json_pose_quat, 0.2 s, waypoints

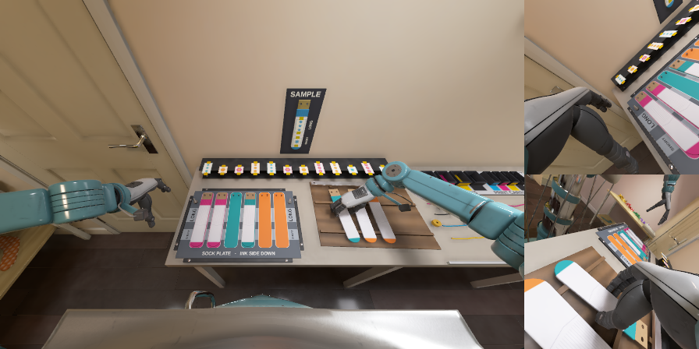R 427 -310 26, 0 0 -100, -8 100 -1, 40, tips 15 19 125, 21 73 125, 4 74 125. L 379 311 162, 0 0 -100, -100 0 0, 96, tips 15 12 123, 21 -106 124, 4 -106 125. Base. Head 0 50. Camera 111 0 627, 64 0 -77, 0 -100 0
{"right": {"position": [0.427, -0.310, 0.026], "rotation": [0.002, -0.039, 0.999, -0.003], "gripper": 0.040, "thumb": [0.015, 0.019, 0.125], "index": [0.021, 0.073, 0.125], "middle": [0.004, 0.074, 0.125]}, "left": {"position": [0.379, 0.311, 0.162], "rotation": [0.000, 0.707, -0.707, 0.000], "gripper": 0.096, "thumb": [0.015, 0.012, 0.123], "index": [0.021, -0.106, 0.124], "middle": [0.004, -0.106, 0.125]}, "base": [0.000, 0.000, 0.000], "head": [0.001, 0.872]}

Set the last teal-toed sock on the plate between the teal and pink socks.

{"right": {"position": [0.427, -0.309, 0.032], "rotation": [0.001, -0.040, 0.999, 0.000], "gripper": 0.026, "thumb": [0.015, 0.028, 0.123], "index": [0.021, 0.068, 0.125], "middle": [0.004, 0.071, 0.124]}, "head": [-0.015, 0.856]}
